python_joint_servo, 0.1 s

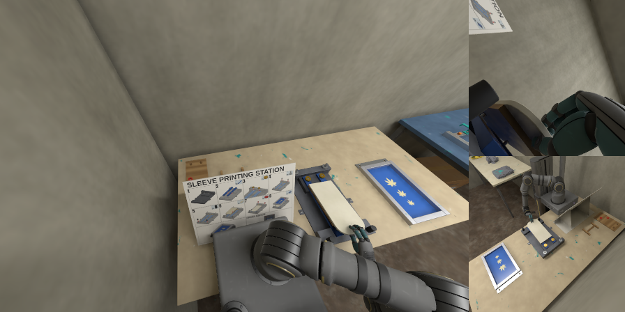R joints 128 67 5 102 74 101 -172, 77 -346 81, 85 -31 -42, 42 -8 90, 5, tips 13 31 104, 18 48 104, 4 49 105. Torso joints 589. Base. Camera 13 141 737, 63 -14 -77, -22 -98 0
arm.servo_j([2.227, 1.166, 0.080, 1.780, 1.289, 1.768, -2.996])
arm.gripper.move(0.005)
arm.move_thumb(0.013, 0.031, 0.104)
arm.move_index(0.018, 0.048, 0.104)
arm.move_middle(0.004, 0.049, 0.105)
torso.move(0.589)
base.move(0.000, 0.000, 0.000)

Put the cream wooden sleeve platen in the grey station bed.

arm.servo_j([2.263, 1.205, 0.115, 1.745, 1.258, 1.754, -2.979])
arm.gripper.move(0.000)
arm.move_thumb(0.014, 0.050, 0.096)
arm.move_index(0.017, 0.038, 0.100)
arm.move_middle(0.004, 0.046, 0.104)
